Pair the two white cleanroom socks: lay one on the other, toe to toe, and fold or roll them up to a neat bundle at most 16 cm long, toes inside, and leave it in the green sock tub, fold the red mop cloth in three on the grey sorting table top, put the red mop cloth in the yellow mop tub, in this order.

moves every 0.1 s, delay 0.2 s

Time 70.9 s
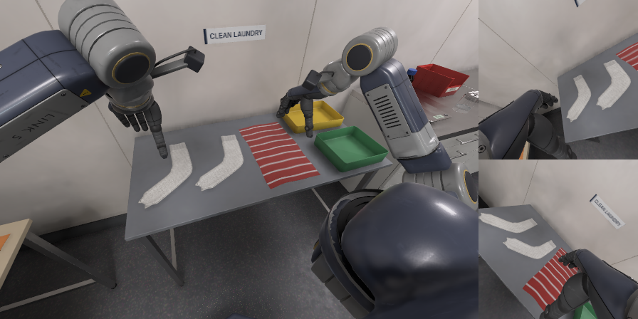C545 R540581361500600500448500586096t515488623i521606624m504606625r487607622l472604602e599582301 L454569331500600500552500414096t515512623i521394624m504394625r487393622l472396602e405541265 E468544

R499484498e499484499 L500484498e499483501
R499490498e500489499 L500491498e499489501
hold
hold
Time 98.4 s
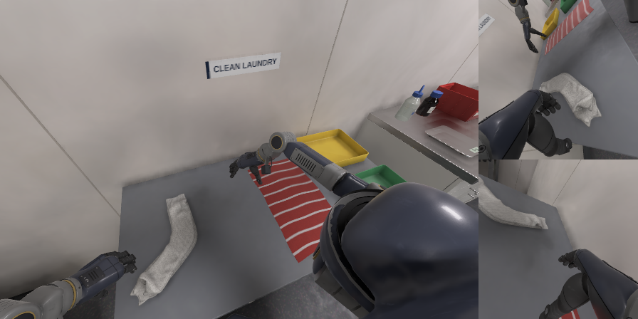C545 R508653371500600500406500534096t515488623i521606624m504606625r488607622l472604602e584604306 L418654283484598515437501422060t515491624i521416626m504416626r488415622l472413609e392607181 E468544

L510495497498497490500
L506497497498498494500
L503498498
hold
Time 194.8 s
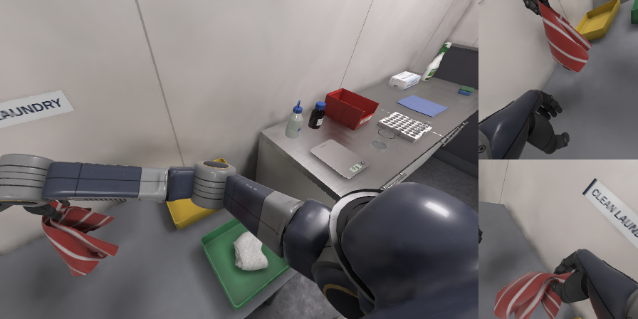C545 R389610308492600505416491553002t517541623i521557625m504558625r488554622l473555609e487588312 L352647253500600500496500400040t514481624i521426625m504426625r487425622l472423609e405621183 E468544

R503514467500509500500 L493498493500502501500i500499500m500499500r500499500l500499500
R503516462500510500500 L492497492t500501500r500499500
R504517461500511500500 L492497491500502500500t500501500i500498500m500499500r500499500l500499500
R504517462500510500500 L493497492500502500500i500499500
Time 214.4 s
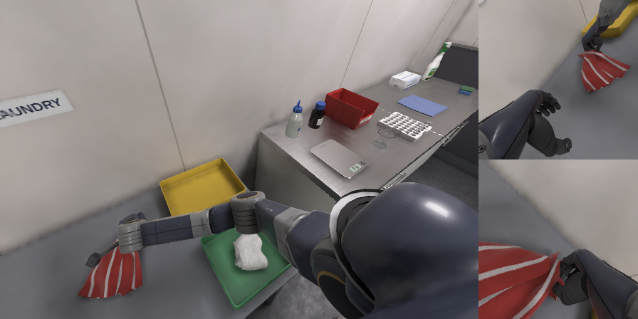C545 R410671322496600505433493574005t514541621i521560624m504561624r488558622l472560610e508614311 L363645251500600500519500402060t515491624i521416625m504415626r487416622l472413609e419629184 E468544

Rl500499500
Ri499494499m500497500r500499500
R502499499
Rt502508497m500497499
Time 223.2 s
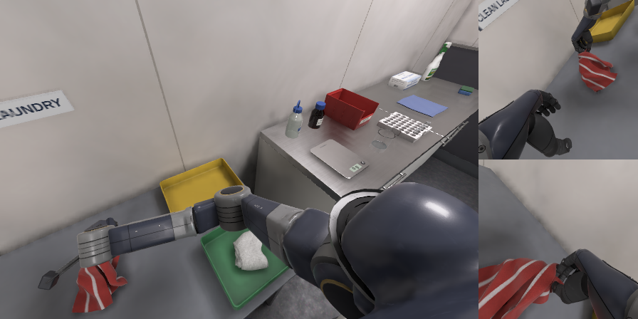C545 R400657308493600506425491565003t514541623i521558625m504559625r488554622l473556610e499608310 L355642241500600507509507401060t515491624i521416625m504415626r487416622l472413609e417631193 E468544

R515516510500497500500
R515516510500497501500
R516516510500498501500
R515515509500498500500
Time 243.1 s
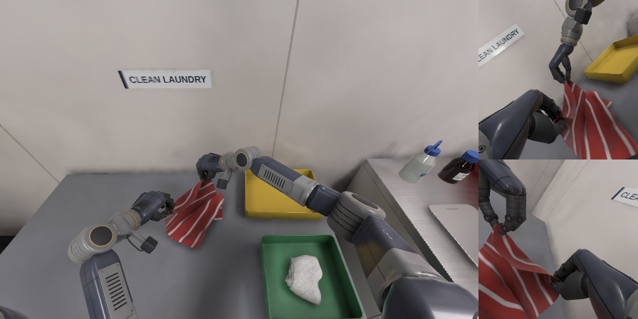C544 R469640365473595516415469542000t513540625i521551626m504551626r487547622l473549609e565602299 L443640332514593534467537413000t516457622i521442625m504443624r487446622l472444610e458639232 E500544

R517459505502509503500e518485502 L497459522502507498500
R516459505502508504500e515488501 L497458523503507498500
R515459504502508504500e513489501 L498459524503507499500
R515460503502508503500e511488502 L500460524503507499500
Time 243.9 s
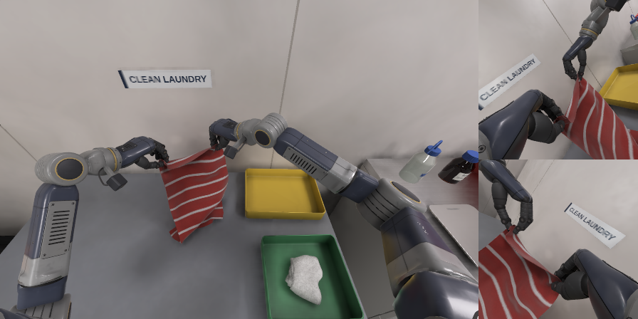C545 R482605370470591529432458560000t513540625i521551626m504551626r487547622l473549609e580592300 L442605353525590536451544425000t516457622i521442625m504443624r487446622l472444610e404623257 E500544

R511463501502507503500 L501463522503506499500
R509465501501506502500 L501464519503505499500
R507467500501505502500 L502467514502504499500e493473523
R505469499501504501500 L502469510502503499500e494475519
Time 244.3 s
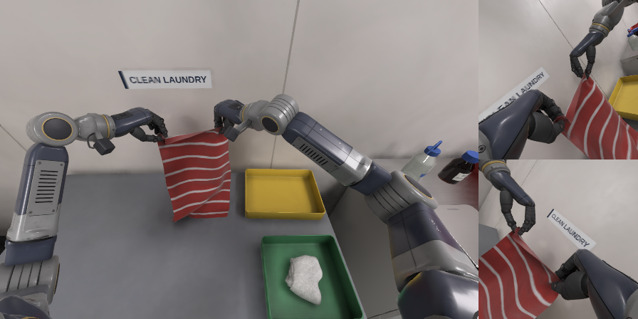C545 R487589371469588535441453565000t513540625i521551626m504551626r487547622l473549609e582587301 L442589363530588536445547431000t516457622i521442625m504443624r487446622l472444610e397610271 E500544

R504470499501503501500 L502471508502502499500
R503471499501502501500e500482504 L502471508501502500500
R503473498501502501500 L502472507501502500500
R503475499501503501500 L502474506501502500500
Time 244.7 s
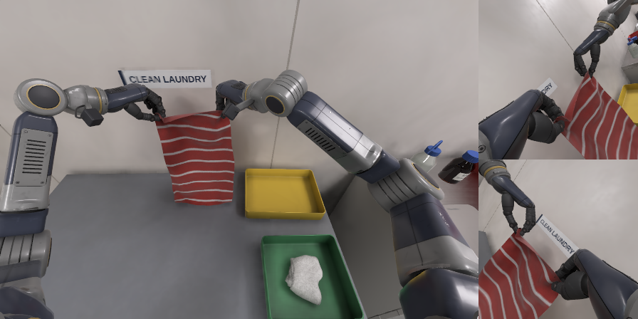C545 R489574371470587538445451568000t513540625i521551626m504551626r487547622l473549609e582578303 L443574369533587536442549435000t516457622i521442625m504443624r487446622l472444610e395596282 E500544

R502481499 L502481504
R502487499 L501488502
R502494499 L500494501
hold
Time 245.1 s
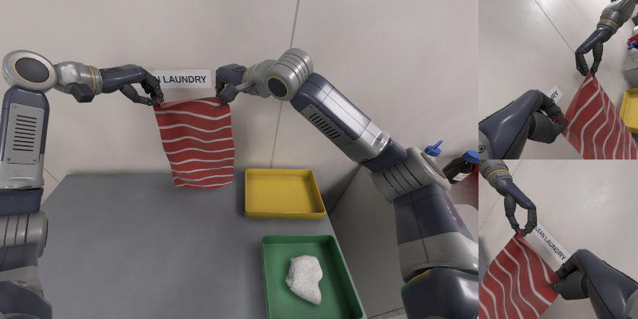C545 R490566372470587540448450569000t513540625i521551626m504551626r487547622l473549609e581574304 L444566371534587536441550437000t516457622i521442625m504443624r487446622l472444610e395591286 E500544

hold
hold
hold
L501499498
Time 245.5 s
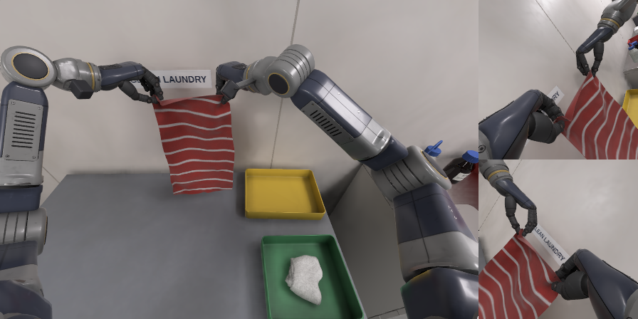C545 R490566372470587540448450569000t513540625i521551626m504551626r487547622l473549609e581573304 L444566371534587536441550437000t516457622i521442625m504443624r487446622l472444610e395590286 E500544

L502499498
L502500498
hold
L501499498
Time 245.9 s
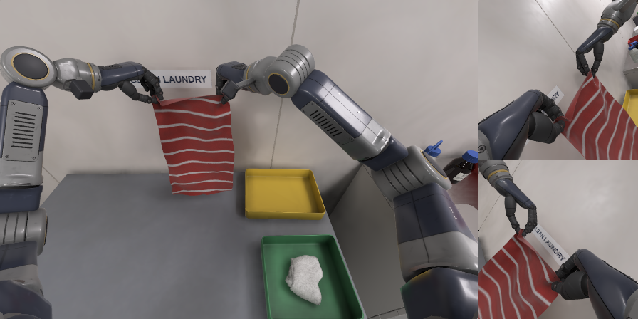C545 R490566372470587540448450569000t513540625i521551626m504551626r487547622l473549609e581573304 L444566371534587536441550437000t516457622i521442625m504443624r487446622l472444610e395590286 E500544

hold
hold
hold
hold
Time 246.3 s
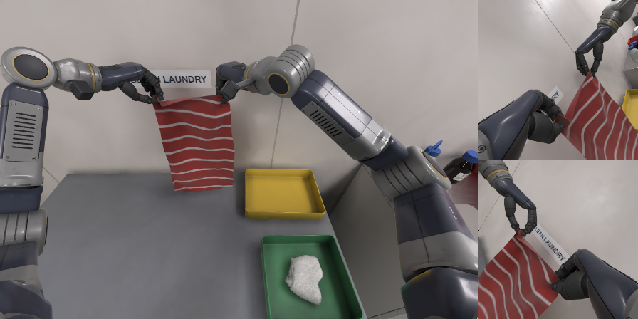C545 R490566372470587540448450569000t513540625i521551626m504551626r487547622l473549609e581573304 L444566371534587536441550437000t516457622i521442625m504443624r487446622l472444610e395590286 E500544

hold
hold
hold
hold
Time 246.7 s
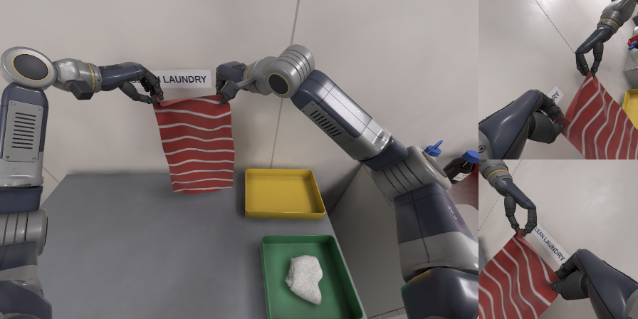C545 R490566372470587540448450569000t513540625i521551626m504551626r487547622l473549609e581573304 L444566371534587536441550437000t516457622i521442625m504443624r487446622l472444610e395590286 E500544

hold
hold
hold
hold
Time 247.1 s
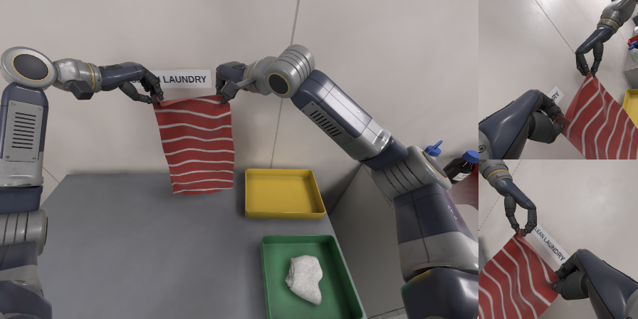C545 R490566372470587540448450569000t513540625i521551626m504551626r487547622l473549609e581573304 L444566371534587536441550437000t516457622i521442625m504443624r487446622l472444610e395590286 E500544

hold
hold
hold
hold
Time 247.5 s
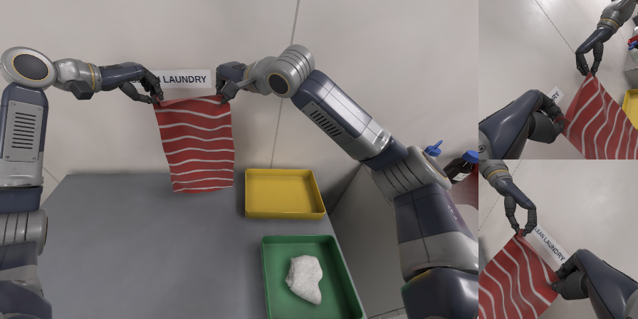C545 R490566372470587540448450569000t513540625i521551626m504551626r487547622l473549609e581573304 L444566371534587536441550437000t516457622i521442625m504443624r487446622l472444610e395590286 E500544

hold
hold
hold
hold
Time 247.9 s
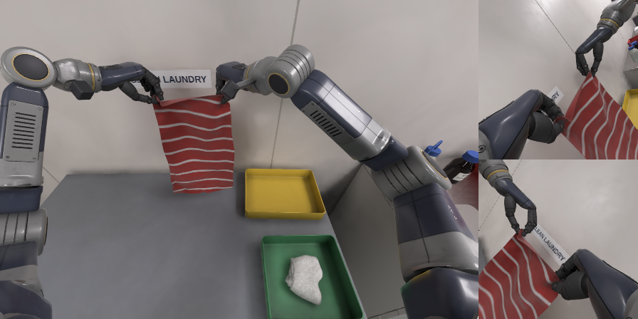C545 R490566372470587540448450569000t513540625i521551626m504551626r487547622l473549609e581573304 L444566371534587536441550437000t516457622i521442625m504443624r487446622l472444610e395590286 E500544

hold
hold
hold
hold
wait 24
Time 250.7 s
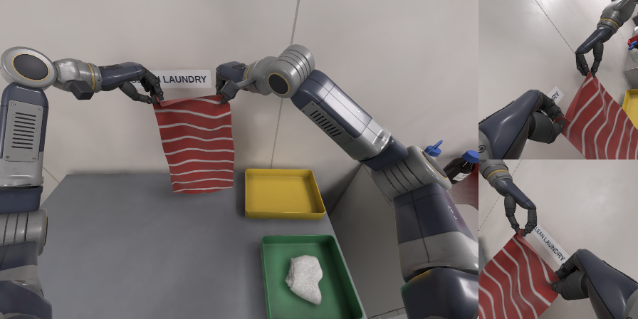C545 R490566372470587540448450569000t513540625i521551626m504551626r487547622l473549609e581573304 L444566371534587536441550437000t516457622i521442625m504443624r487446622l472444610e395590286 E500544

hold
R501502498 L501502500
R501506496 L501506500
R501512494 L501512500
R501517491499501499500 L501517499499501501500
R501518485498500498500 L501518493498501501500
R502517480498500498500e507507496 L501516485498500502500e496510489
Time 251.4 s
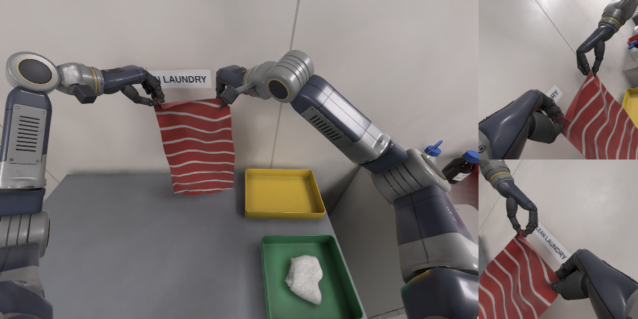C545 R490570370470587540448450569000t513540625i521551626m504551626r487547622l473549609e582576303 L444570372534587536441550437000t516457622i521442625m504443624r487446622l472444610e396593285 E500544

R502516475498500498500e508506495 L502516477498500502500
R502517473497500498500e507508495 L502516473498500502500
R501519473497500498500e505510495 L502519472497500503500
R501522474497500498500e504510495 L502522473497500503500
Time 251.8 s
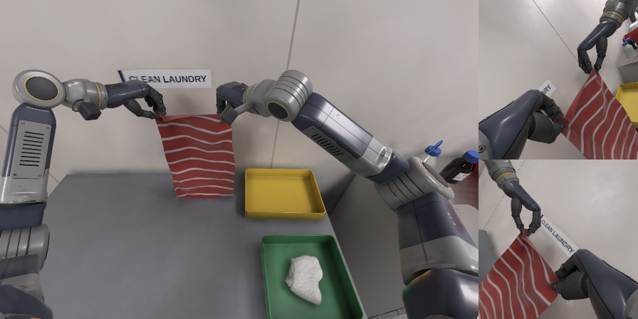C545 R490577361473589537446454571000t513540625i521551626m504551626r487547622l473549609e585580301 L444578365532589533439546435000t516457622i521442625m504443624r487446622l472444610e394599279 E500544

R501524474496500498500 L502524473497500503500
R502525474496500497500 L502524472496500503500
R502524474496500497500 L502523472496500503500
R501524474497500497500 L503524472497500503500
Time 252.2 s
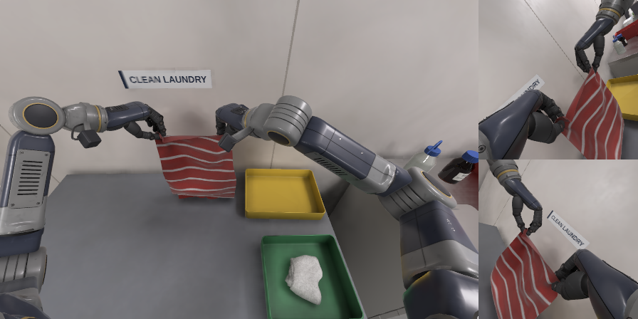C545 R490588350476591532445460573000t513540625i521551626m504551626r487547622l473549609e587585298 L444588353527591530438541433000t516457622i521442625m504443624r487446622l472444610e394607270 E500544

R501524474497500497500 L502524472497500503500
R501524474496500497500e503510495 L502524473496501503500
R501523475496500497500e503507496 L502523474496501503500
R501521478497500498500 L502521476497500503500
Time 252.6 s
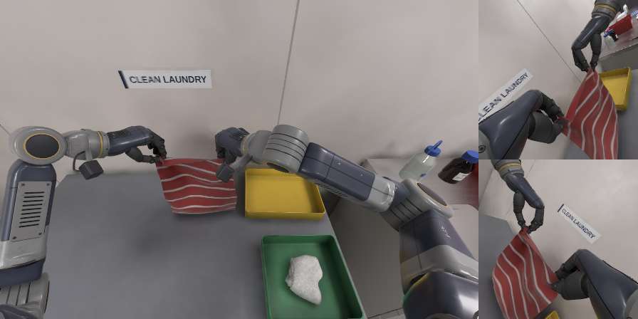C544 R490599339480594528444466575000t513540625i521551626m504551626r487547622l473549609e588591296 L444598341524594526436535431000t516457622i521442625m504443624r487446622l472444610e397616261 E500544

R501515483498500499500 L502515482498500502500
R501509489499500499500 L501508488
R501504494499499499500 L501504494499500501500e499500496
R500501498
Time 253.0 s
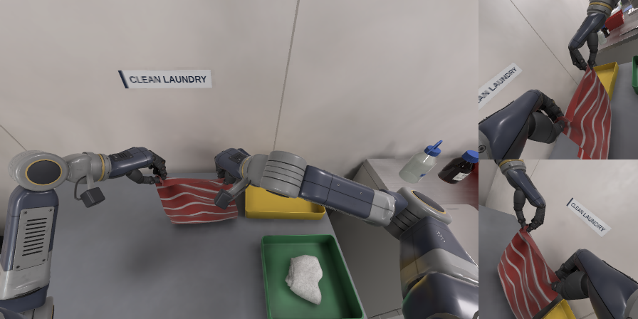C544 R490606332482595524443470577000t513540625i521551626m504551626r487547622l473549609e589593295 L445606333521595522435530430000t516457622i521442625m504443624r487446622l472444610e399621255 E500544

hold
hold
hold
hold
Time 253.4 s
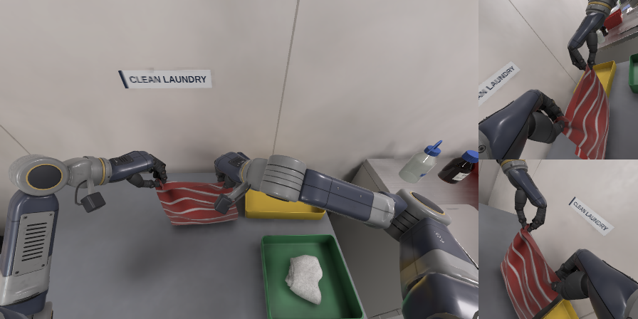C544 R490607330482596523442471576000t513540625i521551626m504551626r487547622l473549609e589594294 L445607332520596522435529430000t516457622i521442625m504443624r487446622l472444610e399621253 E500544

hold
hold
hold
hold
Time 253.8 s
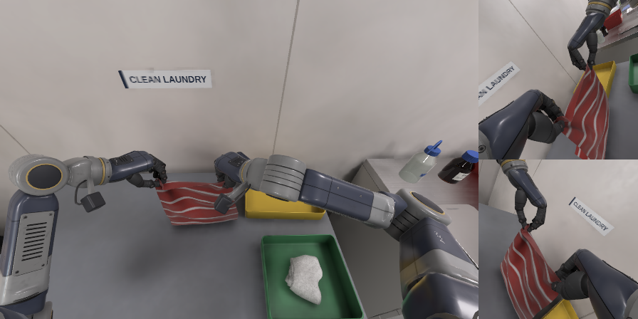C544 R490607330482596523442471576000t513540625i521551626m504551626r487547622l473549609e589594294 L445607332520596521435529430000t516457622i521442625m504443624r487446622l472444610e399621253 E500544

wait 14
R501501503 L500501503
R501503509 L500503508
R500506519 L500505515
R499508526 L500508522
R499511529e498500501 L500511525
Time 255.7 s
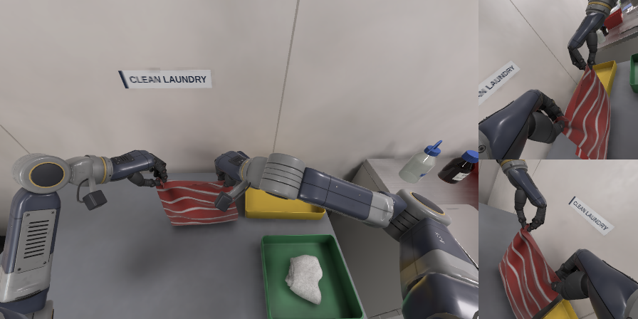C544 R490608334482596523442471576000t513540625i521551626m504551626r487547622l473549609e588594294 L444608335520596521435529430000t516457622i521442625m504443624r487446622l472444610e399620255 E500544

R500514530e498500501 L500514526
R500517529e497503500 L500517525
R500520527 L500520524
R500522526 L500522523
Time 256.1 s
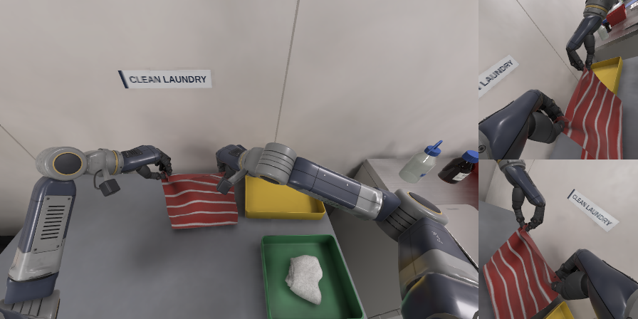C545 R490614347483596523442471576000t513540625i521551626m504551626r487547622l473549609e587595294 L444614346520596521434529430000t516457622i521442625m504443624r487446622l472444610e400619260 E500544

R500524525 L500524522
R500525524500501500500 L499525521500500500500
R500526522 L500526520499500501500
R500526521500500499500e491501504 L500526520
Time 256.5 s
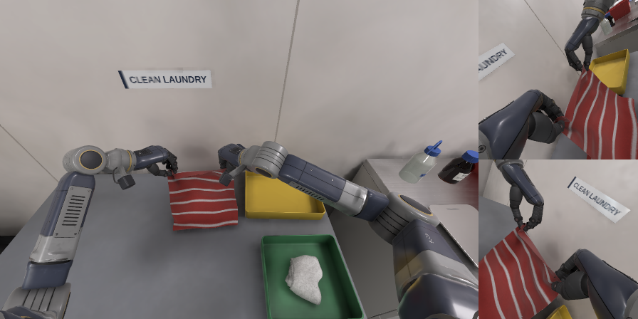C545 R490624359483596523442471576000t513540625i521551626m504551626r487547622l473549609e584598295 L444624356520596521434529430000t516457622i521442625m504443624r487446622l472444610e403620263 E500544

R500526520499500499500 L500525519500500501500
R500524519 L500524518500500501500e502497510
R500522517500500500500 L500523516
R500516513500500499500 L500517512500499501500
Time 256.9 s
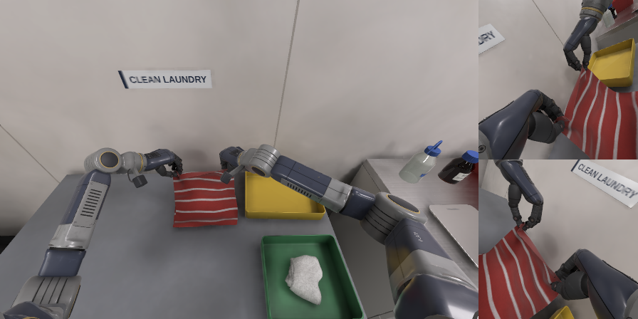C545 R490636368484596521442473577000t513540625i521551626m504551626r487547622l473549609e580599296 L444636365519596519434527430000t516457622i521442625m504443624r487446622l472444610e405619268 E500544

R501510507 L501509507
R501504502 L501503502
hold
hold
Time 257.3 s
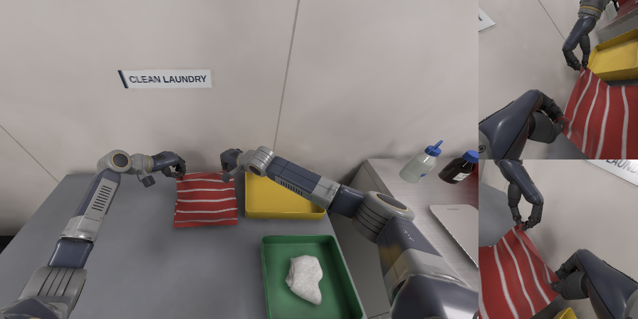C545 R490642373485597521442474577000t513540625i521551626m504551626r487547622l473549609e578599297 L444642370518597519434526430000t516457622i521442625m504443624r487446622l472444610e406619269 E500544

hold
hold
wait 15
R500501500 L500501500
R500503501499500500500 L500503502499500501500
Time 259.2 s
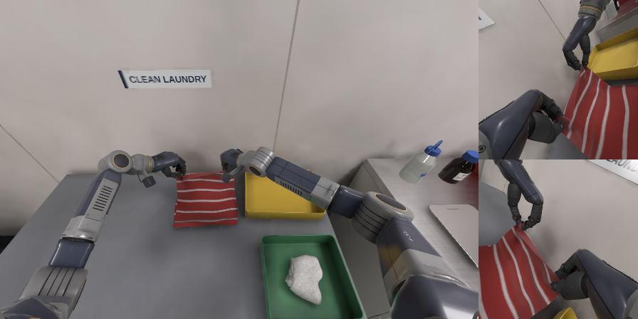C545 R490643373485597521442474577000t513540625i521551626m504551626r487547622l473549609e577600297 L444643370518596519434526429000t516457622i521442625m504443624r487446622l472444610e406619270 E500544

R499506502 L500505504
R498507503 L499507504
R499506502500500499500 L499506503
R500503501 L499504501499500501500
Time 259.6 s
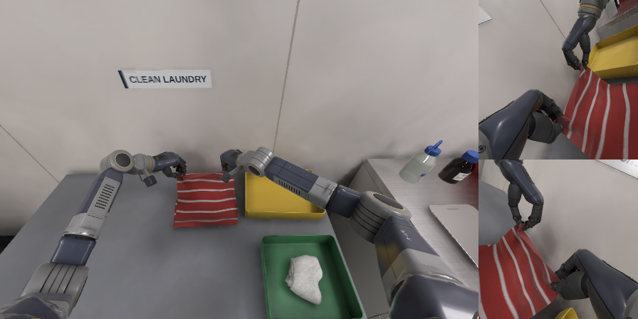C545 R489645375485597520442475578000t513540625i521551626m504551626r487547622l473549609e576600297 L444645372517597518434525429000t516457622i521442625m504443624r487446622l472444610e407619271 E500544

R500502496 L500502496
R500503490499500500500 L501502490
R501504482 L501504482
R501506475499500499500e508507492 L501506476500500501500
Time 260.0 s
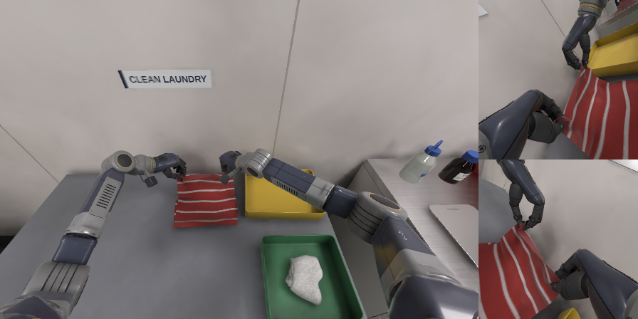C545 R489647373486597519442476578000t513540625i521551626m504551626r487547622l473549609e575601297 L443647371516597517434524429000t516457622i521442625m504443624r487446622l472444610e407619270 E500544

R501509472e508509491 L501509473499500501500
R502512472499500499500 L502512473
R501517472 L502516474499501501500
R501519474499500499500 L501519475e508511478
